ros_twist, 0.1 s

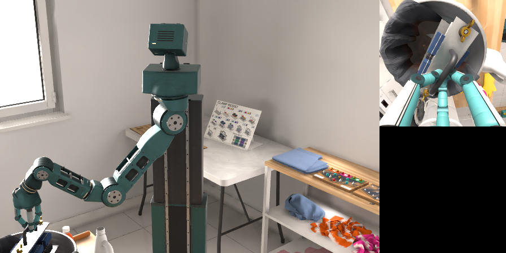R 297 -482 379, 0 1 -100, -2 100 1, 0, tips 0 -8 154, 5 3 152, -6 3 151. Base. Camera 1789 260 1288, -94 -11 -32, -11 99 0

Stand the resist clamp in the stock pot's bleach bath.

twist: {linear: {x: 0.001, y: -0.008, z: -0.190}, angular: {x: 0.00, y: 0.00, z: 0.00}}
gripper: {position: 0.028}
thumb: {thumb_x: 0.000, thumb_y: 0.000, thumb_z: 0.000}
index: {index_x: 0.000, index_y: 0.000, index_z: 0.000}
middle: {middle_x: 0.000, middle_y: 0.000, middle_z: 0.000}
cmd_vel: {linear: {x: 0.000, y: 0.000}, angular: {z: 0.00}}
